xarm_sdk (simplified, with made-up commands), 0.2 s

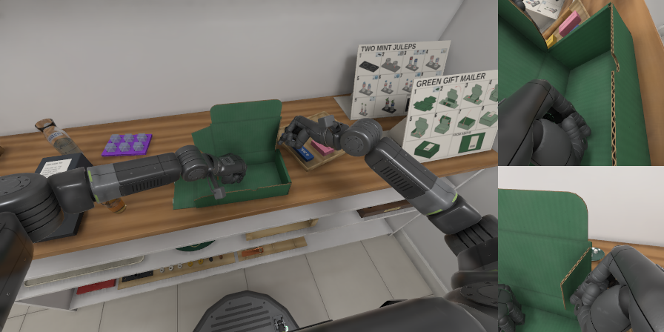R 510 -211 953, 18 64 -75, 98 -5 20, 0, tips 21 44 80, 18 45 124, 6 43 75, -10 41 66, -22 39 60. L 493 -68 816, 14 -11 -99, -38 91 -15, 0, tips 21 -44 80, 17 -48 124, 6 -44 75, -10 -40 66, -22 -39 60. Base. Head -12 48. Camera 84 -17 1384, 63 -14 -77, -21 -98 1
right.set_servo_cartesian([510.3, -210.7, 953.3, 165.4, -39.4, 96.6])
right.set_gripper_position(0)
right.move_thumb(21.1, 44.1, 80.1)
right.move_index(17.7, 45.1, 123.5)
right.move_middle(6.1, 43.4, 74.7)
right.move_ring(-9.9, 40.6, 66.2)
right.move_little(-21.9, 38.7, 60.1)
left.set_servo_cartesian([493.2, -68.2, 816.0, -171.3, 4.9, -156.8])
left.set_gripper_position(0)
left.move_thumb(20.8, -44.3, 80.5)
left.move_index(17.2, -48.4, 123.8)
left.move_middle(5.8, -43.7, 74.9)
left.move_ring(-9.7, -40.4, 65.9)
left.move_little(-22.1, -38.7, 59.6)
base.move(0.0, 0.0, 0.0)
head.move(-11.9, 48.0)

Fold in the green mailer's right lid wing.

right.set_servo_cartesian([512.9, -225.0, 953.1, 168.8, -36.1, 99.0])
right.move_thumb(21.3, 43.7, 80.5)
right.move_index(17.1, 46.2, 123.6)
right.move_ring(-9.8, 40.4, 66.8)
right.move_little(-21.9, 38.7, 60.0)
left.set_servo_cartesian([492.0, -67.7, 806.7, -172.0, 4.8, -156.8])
left.move_thumb(20.9, -43.7, 81.2)
left.move_index(15.2, -59.4, 126.8)
left.move_middle(5.8, -43.7, 74.8)
left.move_ring(-9.7, -40.4, 65.8)
left.move_little(-21.8, -38.4, 59.4)
base.move(0.1, 0.0, 0.0)
